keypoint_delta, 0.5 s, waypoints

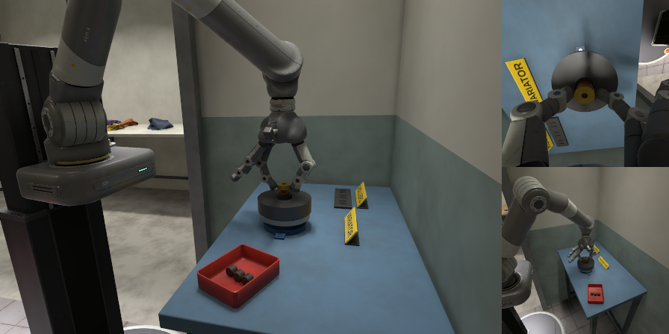R 72 243 743, 0 100 0, -88 0 47, 37, tips 0 -32 176, 30 122 159, 0 29 178, -30 124 157. Base. Camera 361, -1 26 97, 100 4 0

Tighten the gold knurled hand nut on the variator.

R500500501492501500510501499t500503500i500504497m500495500r500500500 B500500500
